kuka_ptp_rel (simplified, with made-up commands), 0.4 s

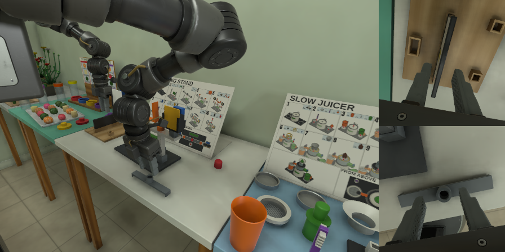R joints 81 8 -127 124 -63 -40 10, 350 -113 67, 20 5 -98, 23 -97 0, 47. L joints 92 58 -125 118 -59 -14 -22, 392 392 117, 0 0 -100, 21 -98 0, 30. Torso joints 846. Base. Camera 109 -587 448, 60 69 -41, 76 -64 2

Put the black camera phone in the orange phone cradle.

R: PTP_REL {A1 0.00, A2 0.03, A3 0.03, A4 -0.09, A5 0.05, A6 0.07, A7 -0.13}
L: PTP_REL {A1 -0.76, A2 -0.09, A3 -0.02, A4 -0.65, A5 0.61, A6 -0.27, A7 -0.60}
